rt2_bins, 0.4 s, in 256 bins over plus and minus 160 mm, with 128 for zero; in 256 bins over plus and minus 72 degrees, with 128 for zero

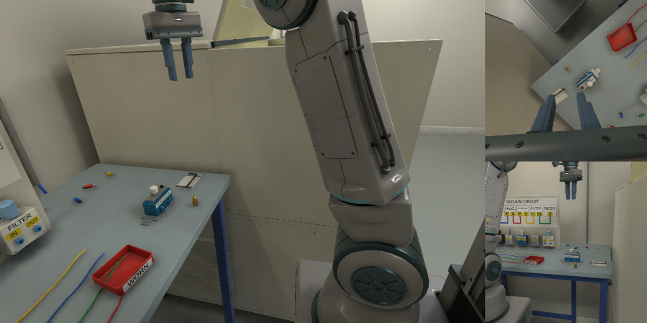R 446 -258 382, -1 0 -100, 63 78 0, 30. Base. Camera 184 312 453, 20 -87 -44, -98 -20 -5

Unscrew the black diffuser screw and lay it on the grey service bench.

0 166 120 70 128 128 57 186 128 128 128
